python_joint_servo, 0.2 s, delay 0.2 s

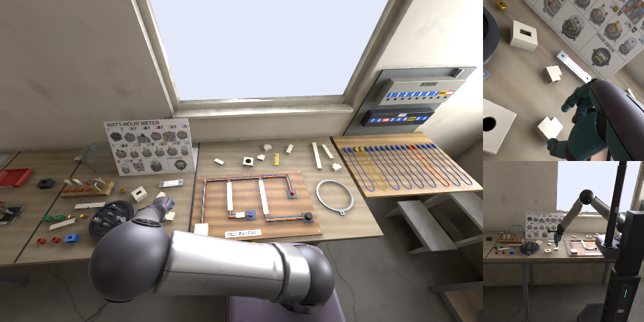R joints -86 58 -27 93 -35 18 97, 358 472 912, 0 0 -100, 99 16 0, 28, tips 15 17 124, 15 77 125, 6 43 75, -10 40 66, -22 39 59. Torso joints 792. Base. Head -4 51. Camera 17 152 1672, 63 -5 -77, -7 -100 0
arm.servo_j([-1.503, 1.010, -0.471, 1.621, -0.602, 0.321, 1.691])
arm.gripper.move(0.028)
arm.move_thumb(0.015, 0.017, 0.124)
arm.move_index(0.015, 0.077, 0.125)
arm.move_middle(0.006, 0.043, 0.075)
arm.move_ring(-0.010, 0.040, 0.066)
arm.move_little(-0.022, 0.039, 0.059)
torso.move(0.792)
base.move(0.000, 0.000, 0.000)
head.move(-0.070, 0.884)

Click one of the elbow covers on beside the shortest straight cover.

arm.servo_j([-1.495, 1.068, -0.449, 1.530, -0.534, 0.451, 1.765])
arm.gripper.move(0.029)
arm.move_middle(0.005, 0.043, 0.074)
arm.move_little(-0.021, 0.039, 0.059)
